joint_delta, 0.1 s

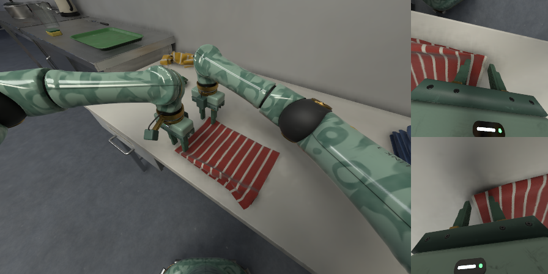R joints 96 -1 -69 52 113 -127 -48, 633 -11 823, -3 -2 -100, -60 -80 4, 40. L joints 111 28 -96 106 124 -100 70, 503 86 824, -2 -3 -100, 61 79 -3, 40. Torso joints 169. Base. Head 0 50. Camera 225 0 1195, 64 0 -77, 0 -100 0

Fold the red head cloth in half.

R491501499501488510493500 L490500497501486507499500 B500500500
